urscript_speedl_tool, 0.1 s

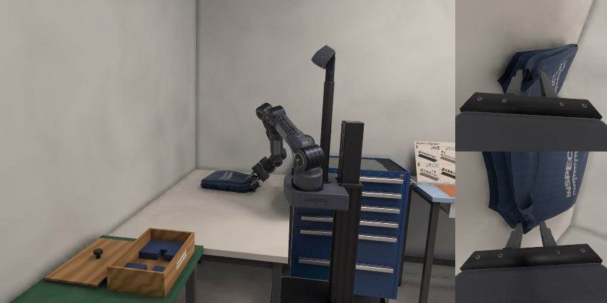R 215 534 2273, -67 68 28, -67 -73 16, 34. L 150 534 2059, -67 68 29, -66 -73 17, 34. Base. Camera 614, 0 17 99, 100 -2 0

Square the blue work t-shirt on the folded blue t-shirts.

speedl(in_tool([-0.001, -0.031, -0.036, 0.29, 0.01, -0.03]), a=5) # right
rq_move(176) # right
speedl(in_tool([-0.001, -0.032, -0.030, 0.30, 0.00, -0.03]), a=5) # left
rq_move(177) # left
set_base([0.000, 0.000, 0.00])
